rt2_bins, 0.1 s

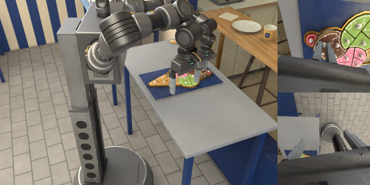R 410 -380 1285, 0 0 -100, -77 -64 0, 110. L 591 322 914, 0 0 -100, -95 -31 0, 13. Base. Camera 317 -1295 1945, -7 79 -61, 100 7 -3

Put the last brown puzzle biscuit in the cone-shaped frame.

0 128 128 128 128 128 128 0 128 128 124 128 128 128 228 128 128 128
